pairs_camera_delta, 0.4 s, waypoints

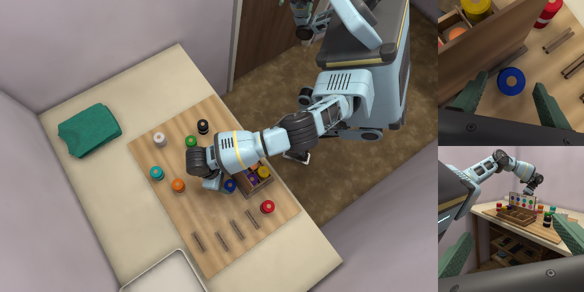R 305 -553 1057, -26 90 -35, -92 -34 -19, 110. L 33 131 954, 48 41 78, -25 91 -33, 64. Base. Camera 1051, 1 -33 -94

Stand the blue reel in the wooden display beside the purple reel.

R: position x=+0 y=+0 z=+0 | L: position x=+1 y=+14 z=+30 rotation rx=+0.0 ry=+0.0 rz=+0.1 | base forward=+0 left=+0 turn_left=+0.0
